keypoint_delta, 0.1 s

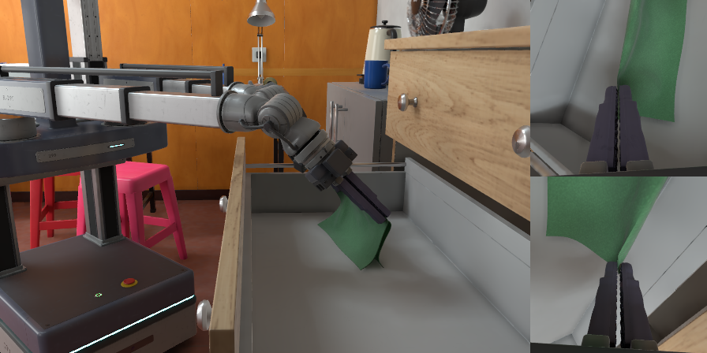R 195 265 746, 71 68 -16, 68 -61 41, 3. L 153 266 930, 61 68 -41, -79 44 -43, 2. Camera 922, 0 26 97, 100 0 0

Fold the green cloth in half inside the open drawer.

R511492504514491507516482511 L506492506515490501519483507
